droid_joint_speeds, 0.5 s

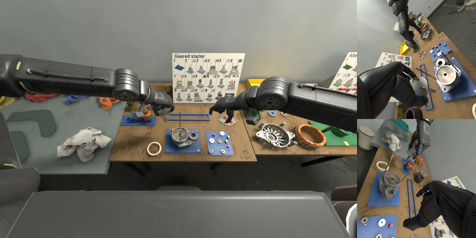R joints 89 72 -96 133 80 -49 8, 407 -169 216, 0 0 -100, 58 82 0, 41, tips 13 3 104, 13 76 105, 5 36 62, -8 34 55, -17 33 50. L joints 109 46 -116 127 76 -37 17, 426 57 224, 11 5 -99, -35 94 0, 29, tips 13 -10 105, 13 -66 105, 5 -38 52, -8 -36 47, -18 -35 43. Torso joints 745. Base. Head 0 56. Camera 124 0 623, 56 0 -83, 0 -100 0

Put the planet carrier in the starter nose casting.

[0.00, 0.00, 0.00, 0.00, 0.00, 0.00, 0.00, 0.49, 0.000, 0.000, 0.000, 0.000, 0.000, 0.000, 0.000, 0.000, 0.000, 0.000, 0.000, 0.000, 0.000, 0.000, 0.000, -0.14, -0.26, 0.03, -0.16, 0.53, 0.12, -0.91, 0.83, 0.000, 0.000, 0.000, 0.000, 0.000, 0.000, 0.000, 0.000, 0.000, 0.000, 0.000, 0.000, 0.000, 0.000, 0.000, -0.001, 0.000, 0.000, 0.000, 0.00, 0.00]
